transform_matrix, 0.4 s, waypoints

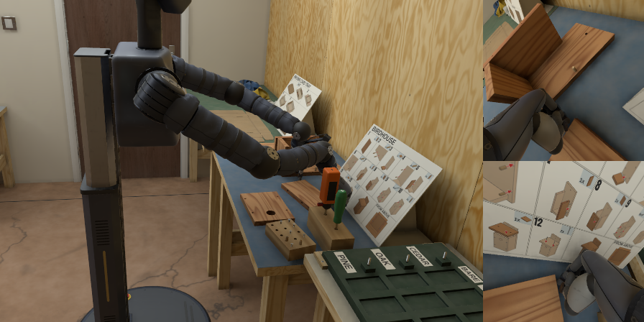R 677 -75 16, -12 17 -98, 88 -44 -19, 0, tips 21 44 80, 18 46 124, 6 44 74, -10 40 66, -23 38 59. L 624 147 17, -2 -29 -96, -18 -94 28, 0, tips 21 -44 80, 17 -47 124, 6 -43 75, -10 -40 66, -22 -39 60. Base. Camera 45 -1281 723, 21 90 -39, 98 -21 6
right matrix: 0.465 0.877 -0.122 0.677 0.880 -0.444 0.168 -0.075 0.093 -0.186 -0.978 0.016; gripper: 0.000; thumb: 0.021 0.044 0.080; index: 0.018 0.046 0.124; middle: 0.006 0.044 0.074; ring: -0.010 0.040 0.066; little: -0.023 0.038 0.059
left matrix: 0.983 -0.181 -0.016 0.624 -0.178 -0.942 -0.285 0.147 0.036 0.283 -0.958 0.017; gripper: 0.000; thumb: 0.021 -0.044 0.080; index: 0.017 -0.047 0.124; middle: 0.006 -0.043 0.075; ring: -0.010 -0.040 0.066; little: -0.022 -0.039 0.060
base: 0.000 0.000 0.000

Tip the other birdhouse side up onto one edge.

right matrix: 0.466 0.877 -0.120 0.674 0.880 -0.444 0.169 -0.066 0.095 -0.184 -0.978 0.017; thumb: 0.022 0.044 0.081; index: 0.017 0.048 0.125
left matrix: 0.983 -0.185 -0.015 0.625 -0.181 -0.941 -0.286 0.138 0.039 0.283 -0.958 0.017; thumb: 0.021 -0.045 0.080; index: 0.017 -0.048 0.125
